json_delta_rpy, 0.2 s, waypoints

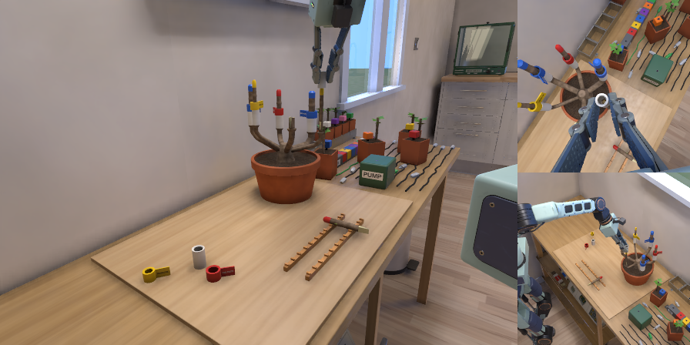R 607 -52 336, 46 -15 -87, -30 -95 1, 19. Camera -50 416 376, 86 -38 -33, -42 -91 -4

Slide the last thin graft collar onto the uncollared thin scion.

{"arm": {"position": {"x": 0.4, "y": 0.1, "z": -23.5}, "rotation": {"roll": 0.0, "pitch": -0.2, "yaw": 0.0}, "grip": 0.12}}
